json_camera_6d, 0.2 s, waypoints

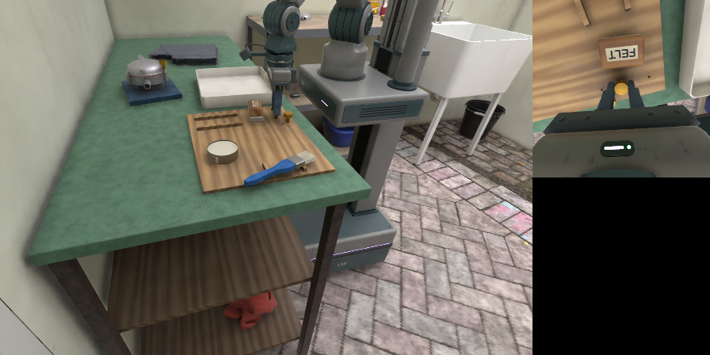R 28 -194 819, -4 79 61, -10 -61 79, 23. Base. Camera 1195, 3 -80 -60
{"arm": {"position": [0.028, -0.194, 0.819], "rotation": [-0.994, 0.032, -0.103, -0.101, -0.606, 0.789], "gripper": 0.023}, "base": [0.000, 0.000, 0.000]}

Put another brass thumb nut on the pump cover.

{"arm": {"position": [0.028, -0.202, 0.813], "rotation": [-0.994, 0.032, -0.103, -0.101, -0.606, 0.789], "gripper": 0.000}, "base": [0.000, 0.000, 0.000]}
